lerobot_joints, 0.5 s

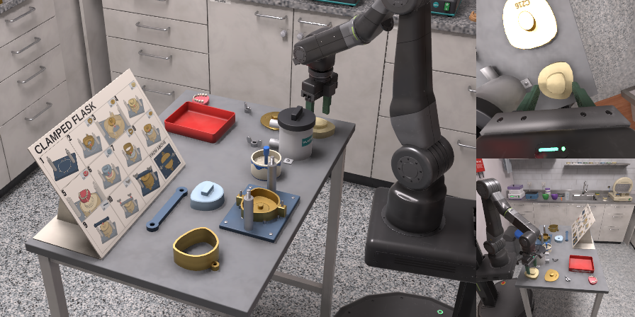R joints 29 20 103 0 57 0, 359 -239 58, 0 0 -100, -48 -88 0, 66. Torso joints 368. Camera 141 1516 1063, 21 -81 -55, -97 -25 -1
{"j1.pos": 28.7, "j2.pos": 20.2, "j3.pos": 102.8, "j4.pos": -0.1, "j5.pos": 57.1, "j6.pos": 0.2, "grip.pos": 60, "t1.pos": 368.2}

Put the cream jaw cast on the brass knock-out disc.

{"j1.pos": 28.7, "j2.pos": 21.0, "j3.pos": 103.7, "j4.pos": -0.1, "j5.pos": 55.4, "j6.pos": 0.8, "grip.pos": 60, "t1.pos": 368.2}
